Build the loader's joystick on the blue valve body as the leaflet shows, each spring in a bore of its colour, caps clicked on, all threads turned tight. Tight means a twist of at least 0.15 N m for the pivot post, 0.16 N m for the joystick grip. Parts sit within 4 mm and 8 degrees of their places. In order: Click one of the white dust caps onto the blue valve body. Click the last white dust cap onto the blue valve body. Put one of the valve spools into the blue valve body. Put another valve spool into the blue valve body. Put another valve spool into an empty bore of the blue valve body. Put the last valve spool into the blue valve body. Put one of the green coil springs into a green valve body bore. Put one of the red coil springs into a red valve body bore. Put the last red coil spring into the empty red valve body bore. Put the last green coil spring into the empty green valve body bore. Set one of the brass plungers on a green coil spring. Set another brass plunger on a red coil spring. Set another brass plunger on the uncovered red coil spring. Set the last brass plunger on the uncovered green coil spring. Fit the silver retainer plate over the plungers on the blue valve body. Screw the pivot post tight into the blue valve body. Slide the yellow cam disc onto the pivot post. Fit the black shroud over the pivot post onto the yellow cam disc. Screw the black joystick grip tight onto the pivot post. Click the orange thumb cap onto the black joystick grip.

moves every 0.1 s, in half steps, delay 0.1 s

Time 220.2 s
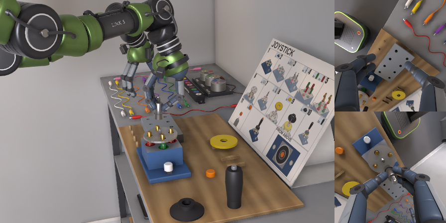C522 R490605526471595507408470524010t500486645i512513646m488514646e432540463 L474613582495600496573507568063t500541645i512461647m488460647e388567533

hold
hold
hold
hold
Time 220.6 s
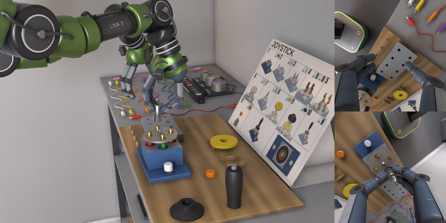C522 R490606525471595507408470524010t500486645i512513646m488514646e431540461 L474614581495600495573507568063t500541645i512461647m488460647e388567531

hold
hold
hold
hold
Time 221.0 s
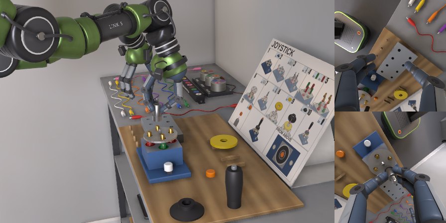C522 R489605524471596507408470524010t500486645i512513646m488514646e431541460 L473613580495600495573507568063t500541645i512461647m488460647e387567531

hold
hold
hold
hold
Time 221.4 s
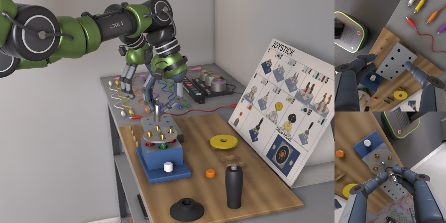C522 R489606525471595507408470524010t500486645i512513646m488514646e431540461 L474614581495600495573507568063t500541645i512461647m488460647e387567531

R501506496
R506514498
R506518500
R506514500
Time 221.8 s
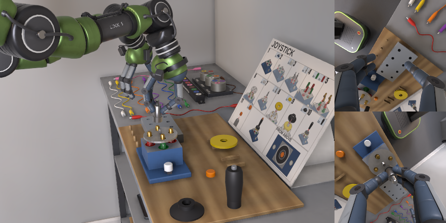C522 R490607525471595507408470524010t500486645i512513646m488514646e431540461 L474614580495600495573507568063t500541645i512461647m488460647e387567531

R502508499502500499500
R501502498
hold
hold
